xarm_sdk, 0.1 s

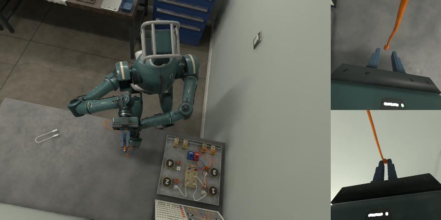R 524 -262 1329, 98 -18 -3, 18 98 0, 11. L 465 -254 918, 50 -33 -80, -55 -84 0, 32. Base. Camera 753 -244 2203, -37 20 -91, 22 97 12
right.set_servo_cartesian([523.5, -261.6, 1329.4, 170.8, 88.3, 160.6])
right.set_gripper_position(82)
left.set_servo_cartesian([464.7, -253.6, 917.5, 180.0, -36.7, -33.1])
left.set_gripper_position(249)
base.move(0.0, 0.0, 0.0)

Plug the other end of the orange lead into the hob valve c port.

right.set_servo_cartesian([523.0, -261.5, 1329.9, 170.3, 88.3, 160.2])
right.set_gripper_position(0)
left.set_servo_cartesian([476.5, -260.0, 917.5, 179.9, -37.0, -33.1])
base.move(-0.1, -0.1, 0.0)
